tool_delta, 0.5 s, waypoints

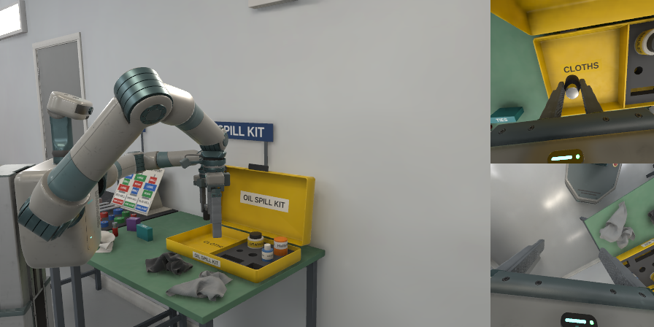R -94 375 1162, 0 100 0, -14 0 99, 128. L -190 527 1872, 0 100 0, 75 0 -67, 35. Base. Camera 697, 0 16 99, 100 1 0

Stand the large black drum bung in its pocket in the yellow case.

R500500500500500500500 L481713498500500500495 B500500500
